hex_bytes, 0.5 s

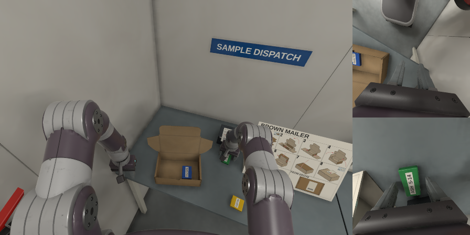R 297 848 555, 9 98 17, -88 0 47, 73. L -215 711 367, 1 100 0, -100 1 -2, 34. Base. Camera 875, 0 70 72, 100 0 0

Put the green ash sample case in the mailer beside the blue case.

8008048738008008003888068017FE800800800A23800800800
